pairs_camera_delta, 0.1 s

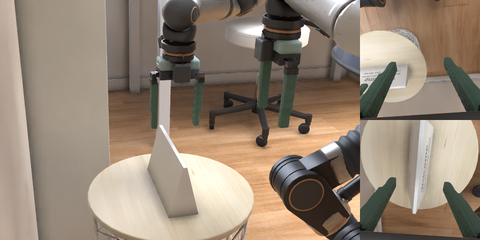R -10 2 1036, -5 92 40, 96 -7 27, 80. L 169 -17 890, -3 92 40, 26 39 -88, 80. Camera 981, 3 -92 -40

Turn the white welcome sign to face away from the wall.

R: position x=+16 y=-36 z=-8 rotation rx=+0.1 ry=+0.1 rz=-0.2 | L: position x=+0 y=+0 z=+0
